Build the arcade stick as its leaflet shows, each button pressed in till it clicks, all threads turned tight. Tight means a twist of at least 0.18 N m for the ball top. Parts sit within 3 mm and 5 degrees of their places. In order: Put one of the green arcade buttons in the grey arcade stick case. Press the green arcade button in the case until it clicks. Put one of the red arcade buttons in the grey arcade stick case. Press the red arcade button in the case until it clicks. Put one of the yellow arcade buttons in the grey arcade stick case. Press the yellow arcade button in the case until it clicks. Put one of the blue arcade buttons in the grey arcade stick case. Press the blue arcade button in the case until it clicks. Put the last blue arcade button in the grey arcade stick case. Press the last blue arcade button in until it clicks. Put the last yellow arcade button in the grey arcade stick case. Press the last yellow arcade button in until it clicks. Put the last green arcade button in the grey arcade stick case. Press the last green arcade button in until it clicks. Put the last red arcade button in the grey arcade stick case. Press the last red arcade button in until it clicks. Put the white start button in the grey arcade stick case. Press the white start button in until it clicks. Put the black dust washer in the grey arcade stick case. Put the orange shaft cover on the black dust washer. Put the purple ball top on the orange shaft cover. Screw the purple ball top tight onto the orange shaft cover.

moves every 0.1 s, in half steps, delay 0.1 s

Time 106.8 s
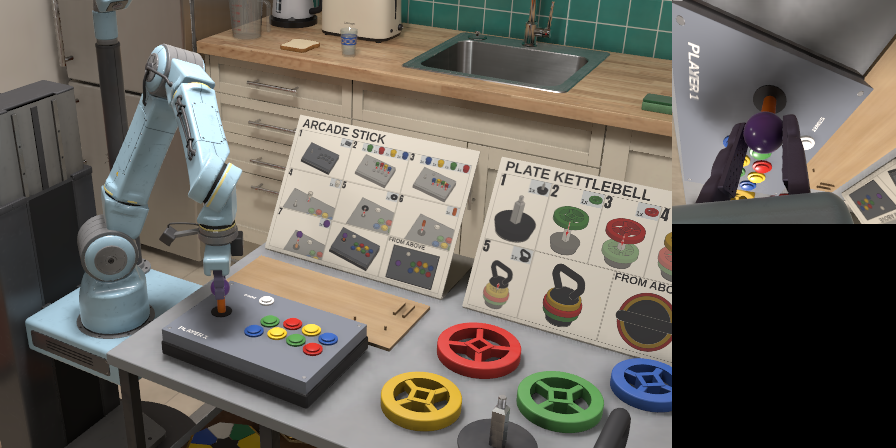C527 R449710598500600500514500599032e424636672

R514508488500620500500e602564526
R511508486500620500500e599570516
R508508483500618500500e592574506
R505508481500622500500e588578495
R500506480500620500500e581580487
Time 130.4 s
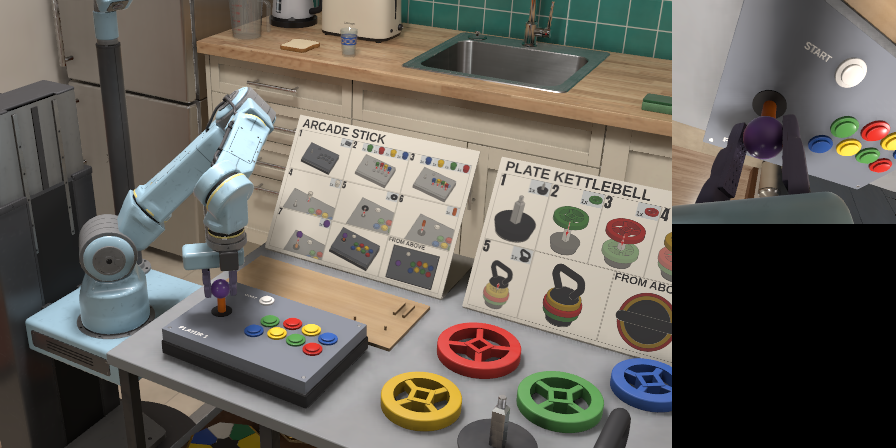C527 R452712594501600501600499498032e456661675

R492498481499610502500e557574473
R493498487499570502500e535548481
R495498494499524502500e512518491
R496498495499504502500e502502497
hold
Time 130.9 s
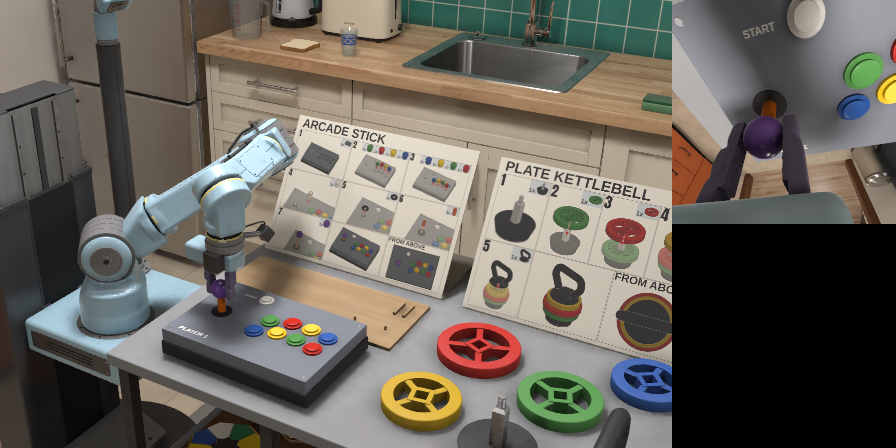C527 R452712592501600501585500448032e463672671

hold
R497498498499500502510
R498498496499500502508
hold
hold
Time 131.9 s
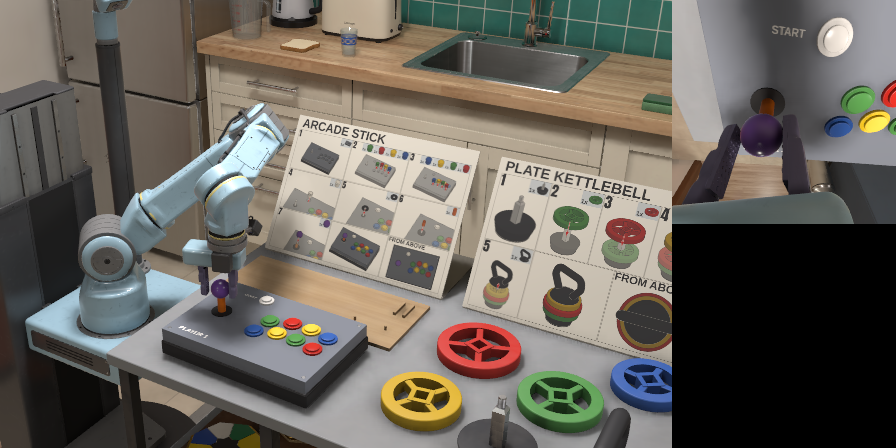C527 R453712594500600500600500505041e455661675

R494500521500384500500e423424514
R489500517500384500500e419426506
R486500515500384500500e412428495
R483500512500382500500e405432485
R481500508500382500500e404438473
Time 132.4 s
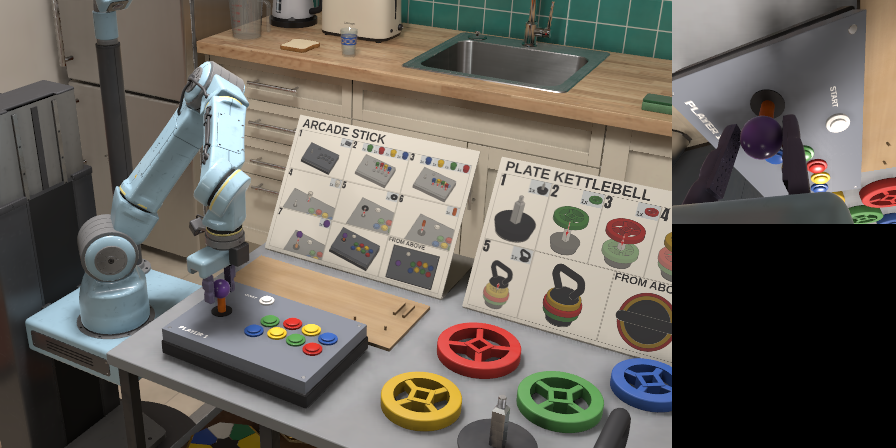C527 R450712598500600501539500592041e432640675

R482500504500382500500e406444465
R481500498498382499500e411454458
R482500494500384497500
R482498491500386500500
R485498486500390500500
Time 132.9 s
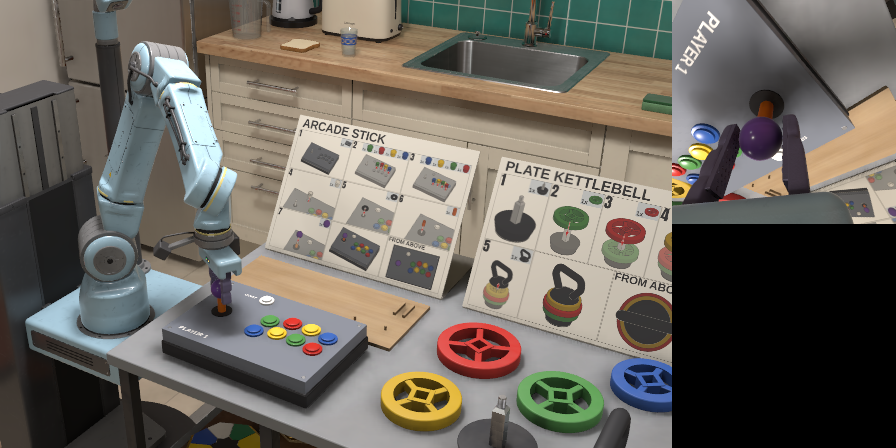C527 R445712598500600500434500575041e409629664

R492500484500392500500
R498500483500400500500
R501500488500424500483
R502500494500464500500
hold
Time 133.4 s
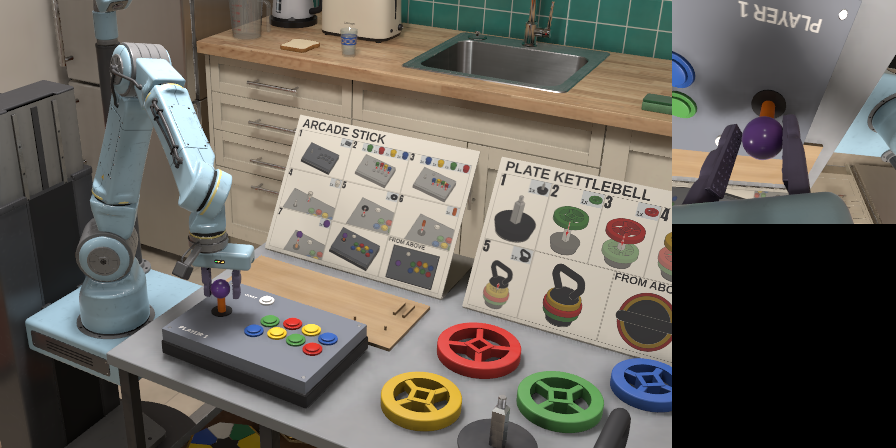C527 R444712594500600500400500509033e405628659

hold
hold
hold
R502500501500524500500
R504500508500566500500e505502509
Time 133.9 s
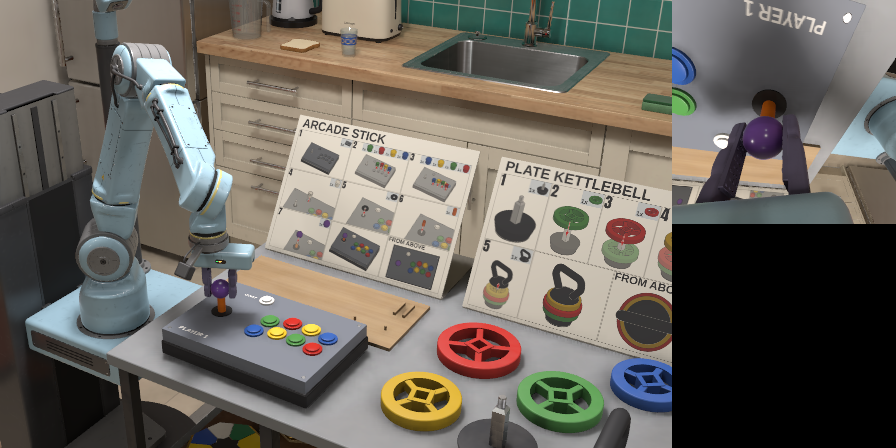C527 R444712595500600500401500516032e406628659

R506500512500594500500
R509500512500608500500
R511500509500612500500
R515500507500618500500
R515500504500620500500
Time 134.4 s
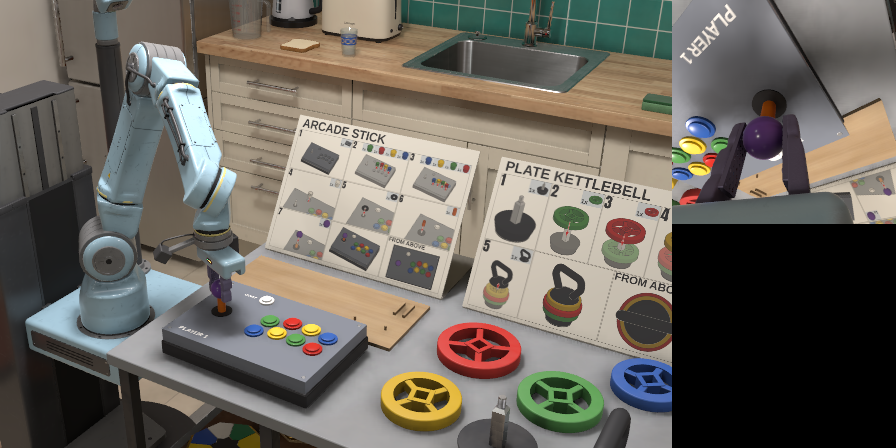C527 R446712598500600500459500591032e415631667

R516500499499620502500
R516500495499622502500
R515500491499620502500
R514500488499620502500
R511500486499620502500e597576512
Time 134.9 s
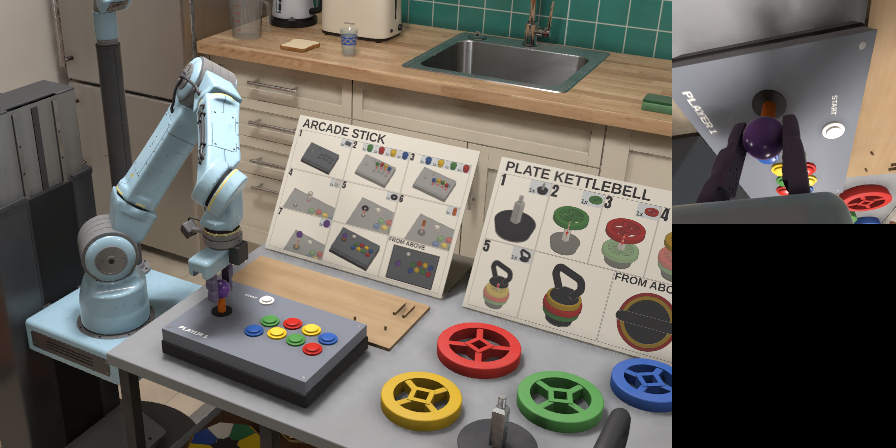C527 R451712597500600501565499576032e438645676

R508498483499618502500e592580503
R503498480499620502500e585582492
R500498480499620502500e575580485
R495498481499620502500e567580476
R494498482499608502500e555572475
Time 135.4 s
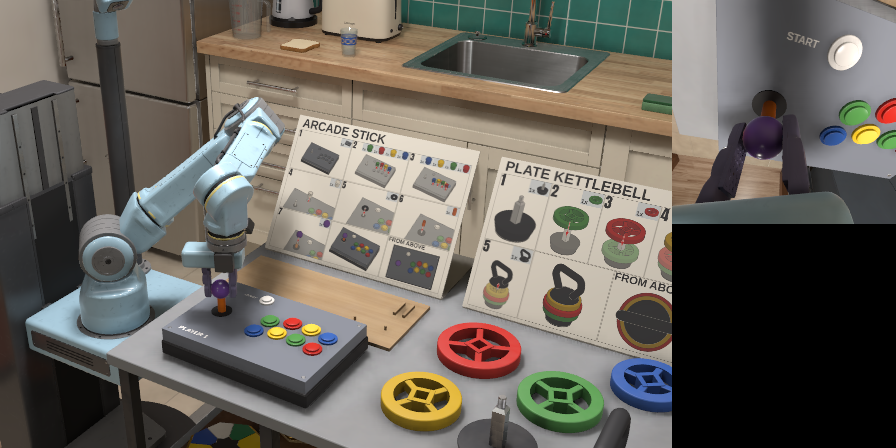C527 R452712593501600501597499475032e460666674

R494498488499566502500
hold
R495498496499504502500
hold
R498498496499500502510
R498498496499500502508
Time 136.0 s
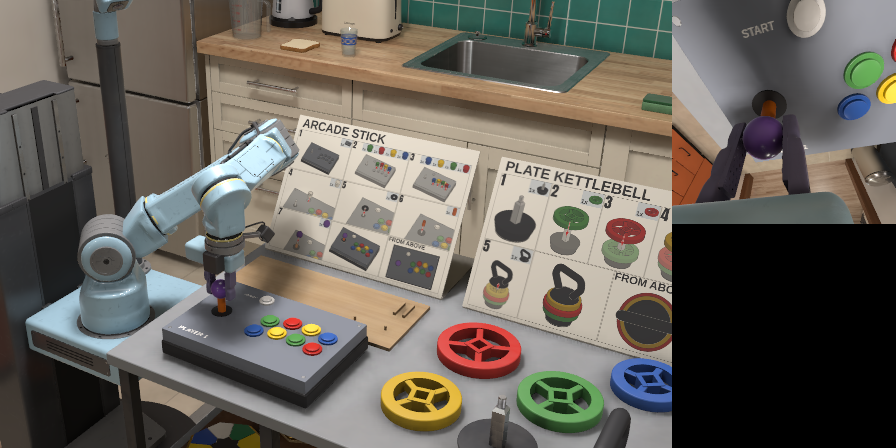C527 R452712592501600500585499448032e464672672

hold
hold
R502500501500488500500
R505500506500446500500
R509500515500404500500e454440523
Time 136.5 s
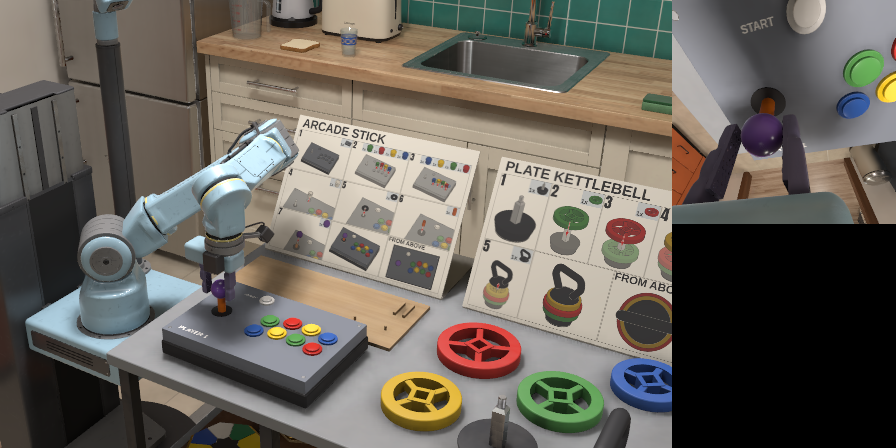C527 R452712592500600500590500456040e461668673

R505498519500384500500e440428525
R500500520500382500500e431424520
R494500518500384500500e425424512
R489500517500382500500e416424503
R486500515500382500500e410426496
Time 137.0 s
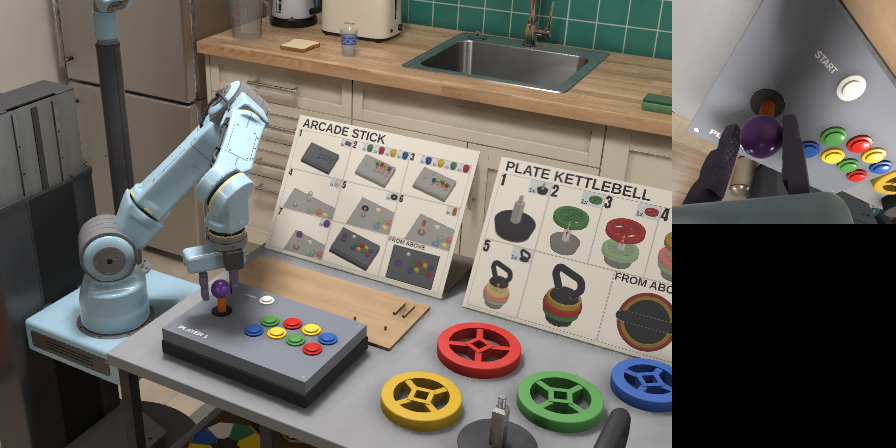C527 R452712597500600501580499560040e442648677

R483500512500384500500e408432484
R482500506498382499500e404438473
R480500502498384499500e406446465
R482498494500384500500e413458455
R486498489500394500483e433470456
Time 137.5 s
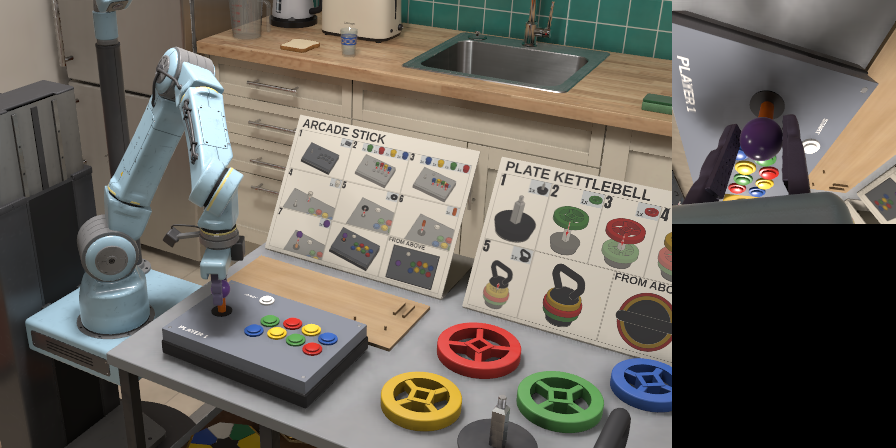C527 R447712599500600500481500598040e417632668

R493500492500436500500
hold
R500500497
R502500497500514500500
R507500501500556500500
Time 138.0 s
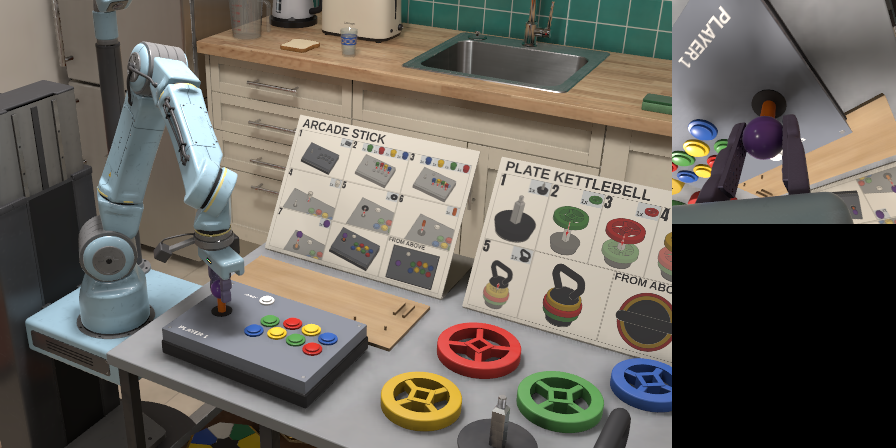C527 R446712598500600501445500584032e413630665

R512500501499600502500
R516500499499618502500
R516500495499622502500
R515500491499624502500
R511500489499612502500e591564523
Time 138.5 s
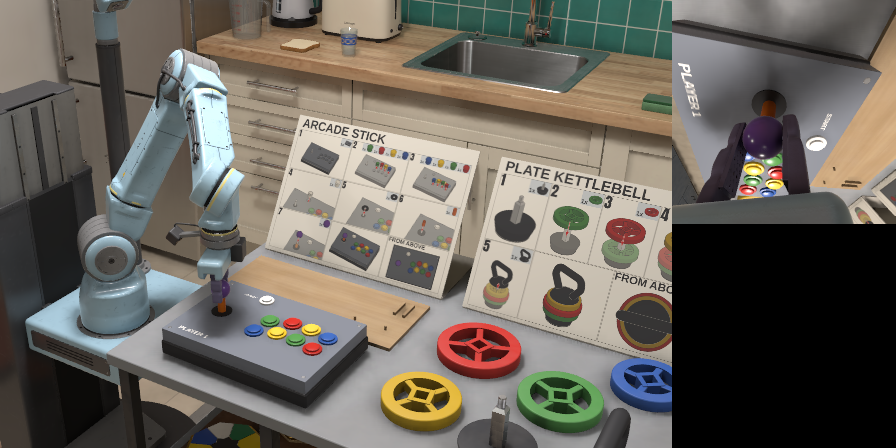C527 R449712598500600501534499594032e433641675

R507500491497570500500e559544513
Re522518504
hold
hold
R503498490500554500500
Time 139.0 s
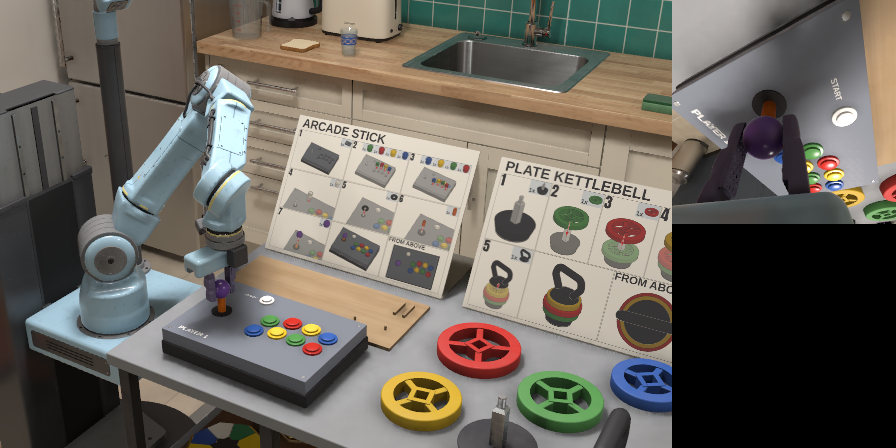C527 R451712597500600501568499573032e440646676

R505498486499596502500e570562501
R504498488499572502500e556550500
R501498493497528500500
hold
hold
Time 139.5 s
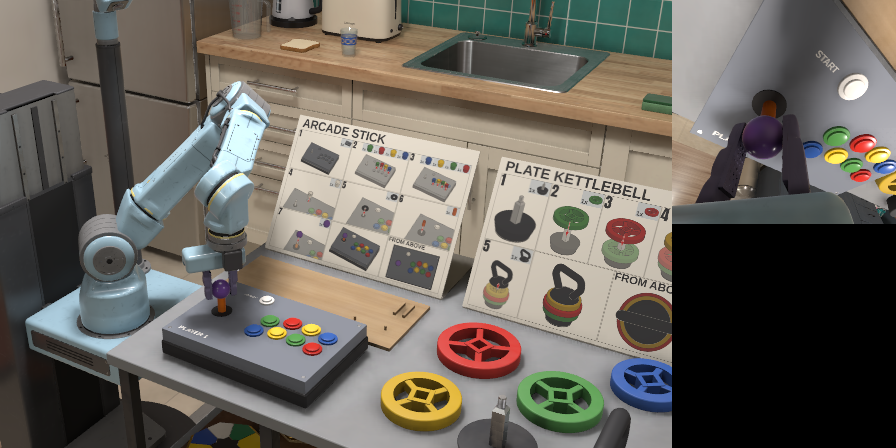C527 R452712596500600500593500536032e449655677

R499498492500534500500
R500498490500558500500
R499498492497544500500
hold
R498498496500508500500
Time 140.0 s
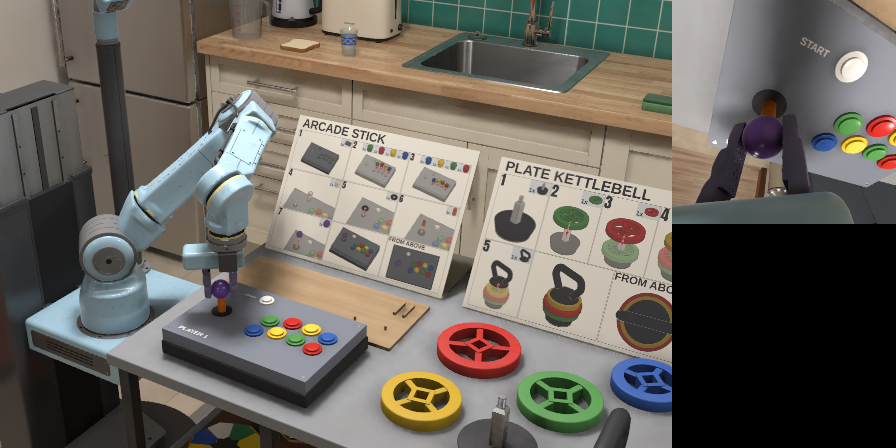C527 R452712595500600500599500512032e454659676

hold
hold
R498498496498504499510
hold
R497498498499504502500
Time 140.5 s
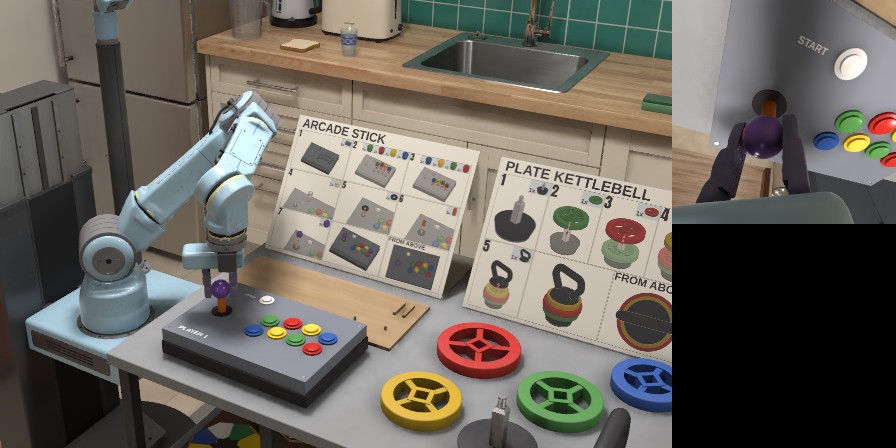C527 R452712595501600501599499511039e454659676

hold
R497494498500502500512
R501472498498502499500
R499444502495502496517e481482511
R489432514485502483500
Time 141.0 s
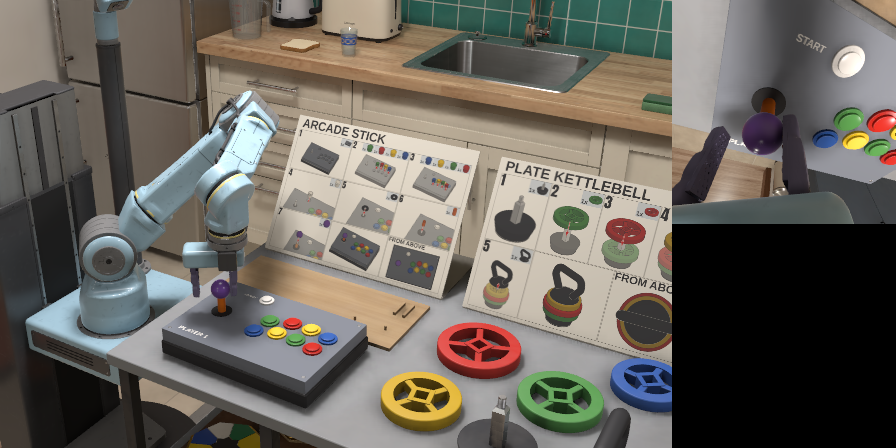C527 R452708594501600500600499510056e452657676

R479434524474502472511
R475444526472502471500
R480460520477500477500
R487478510487500487500
R495492504496500495500
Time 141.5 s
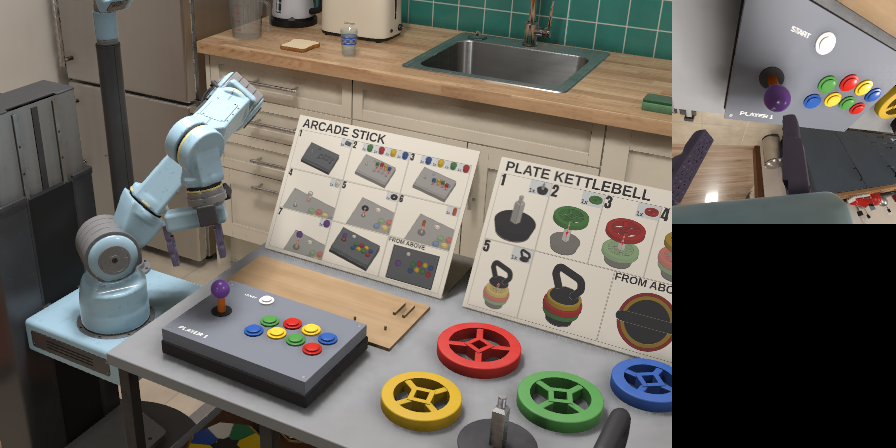C527 R447693600522595479597480512072e443653691

hold
hold
R502500501
hold
hold
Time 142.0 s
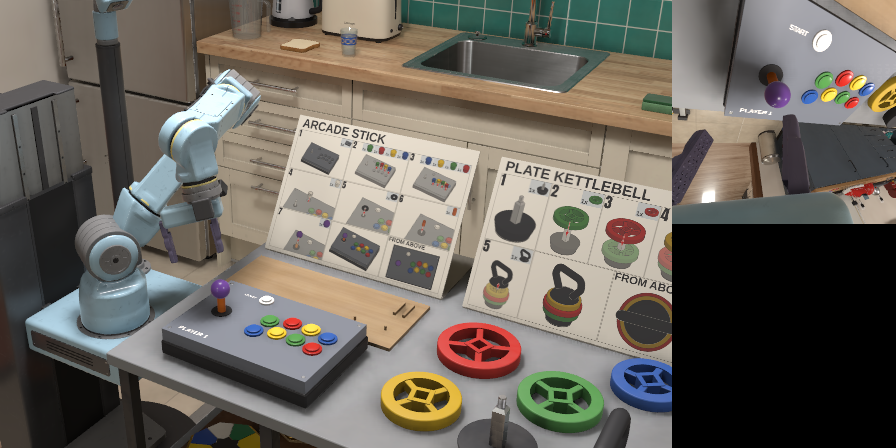C527 R447693600523595479597479512072e443653691

hold
hold
hold
hold
hold
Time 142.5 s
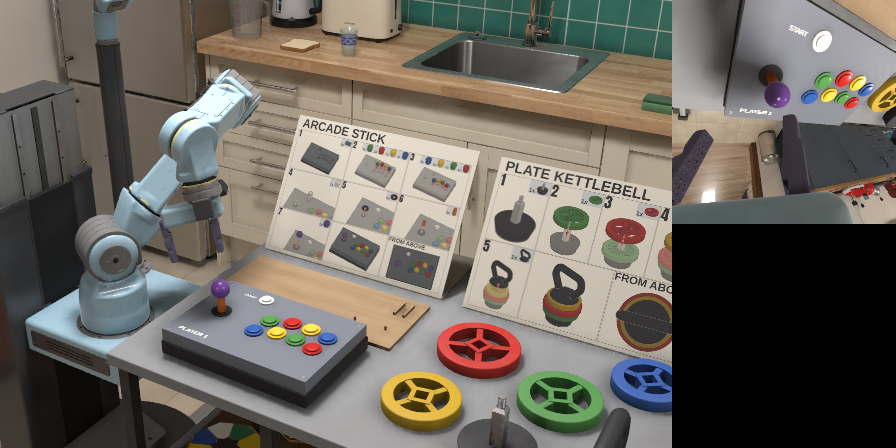C527 R447693600523595479597479511072e443653691

done
